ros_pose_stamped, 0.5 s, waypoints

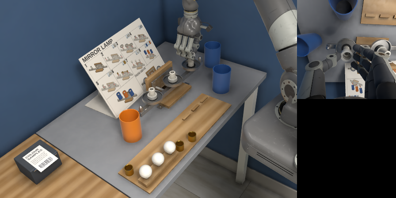R 669 -174 158, 0 3 -100, -14 99 3, 36, tips 0 -29 175, 30 27 177, 0 30 178, -30 26 177. Base. Camera -240 796 948, 62 -48 -62, -66 -74 -9
pose: {position: {x: 0.6690, y: -0.1737, z: 0.1575}, orientation: {x: 0.072, y: -0.997, z: -0.013, w: 0.001}}
gripper: {position: 0.0356}
thumb: {thumb_x: 0.0000, thumb_y: -0.0289, thumb_z: 0.1751}
index: {index_x: 0.0303, index_y: 0.0268, index_z: 0.1769}
middle: {middle_x: 0.0000, middle_y: 0.0300, middle_z: 0.1782}
ring: {ring_x: -0.0303, ring_y: 0.0261, ring_z: 0.1770}
base: {forward: 0.0000, left: 0.0000, turn_left: 0.000}

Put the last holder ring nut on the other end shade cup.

pose: {position: {x: 0.6689, y: -0.1737, z: 0.1464}, orientation: {x: 0.072, y: -0.997, z: -0.013, w: 0.001}}
gripper: {position: 0.0211}
thumb: {thumb_x: 0.0000, thumb_y: -0.0254, thumb_z: 0.1741}
index: {index_x: 0.0303, index_y: 0.0270, index_z: 0.1770}
middle: {middle_x: 0.0000, middle_y: 0.0250, middle_z: 0.1772}
ring: {ring_x: -0.0303, ring_y: 0.0264, ring_z: 0.1771}
base: {forward: -0.0001, left: 0.0000, turn_left: 0.000}
